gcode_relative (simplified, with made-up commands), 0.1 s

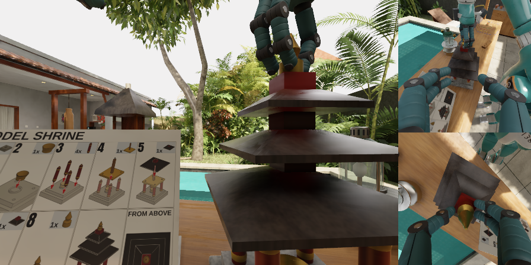R 381 -218 1200, -1 -1 -100, -27 96 0, 34, tips 0 -26 145, 12 25 146, -12 25 146. L 401 25 1280, -8 -85 -53, -100 9 0, 50, tips 0 34 145, 12 -33 147, -12 -33 147. Base. Head -18 0. Camera 194 -28 1109, 95 -31 0, -31 -95 0

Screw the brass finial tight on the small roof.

T1 G91 G1 X0.4 Y-0.1 Z-0.1 A0.0 B0.1 C12.7 S34.2
T2 G91 G1 X0.0 Y0.0 Z0.0 A0.0 B0.0 C0.0 S50.0
